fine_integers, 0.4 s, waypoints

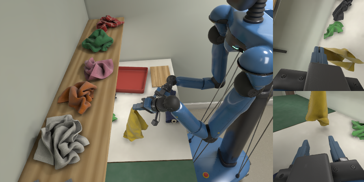R 463 -49 889, 59 75 -30, 81 -55 21, 53. L 571 123 1071, 80 -37 -47, -56 -20 -80, 2. Base. Camera 497 844 1855, 6 -73 -68, -100 -1 -8
46322,-4885,88897,-19030,-12031,-15565,5345,57098,12317,107096,-17120,17180,-13723,176,0,0,0

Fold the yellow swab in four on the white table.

46311,1180,89016,-20308,-9469,-15890,4447,57076,12331,107112,-17121,17173,-13731,33,-4,12,4
